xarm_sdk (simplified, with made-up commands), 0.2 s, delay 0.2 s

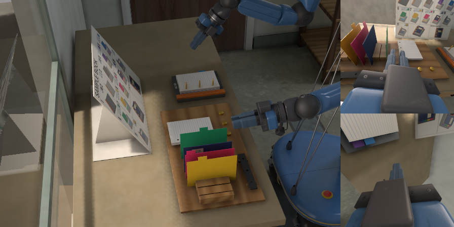R 604 -168 107, 64 6 -76, 77 0 64, 0. L 555 305 106, 97 -10 -21, -13 -99 -9, 14. Base. Camera 877 1413 1109, -8 -76 -64, -99 14 -5
right.set_servo_cartesian([604.0, -168.0, 107.4, 139.9, -2.6, 91.9])
right.set_gripper_position(0)
left.set_servo_cartesian([555.3, 305.0, 105.9, -156.5, -76.9, -30.2])
left.set_gripper_position(124)
base.move(0.0, 0.0, 0.0)

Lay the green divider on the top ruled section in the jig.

right.set_servo_cartesian([604.0, -168.2, 107.3, 140.0, -2.6, 91.9])
left.set_servo_cartesian([561.5, 334.4, 97.7, -175.1, -83.4, -5.1])
base.move(0.0, -0.1, 0.0)
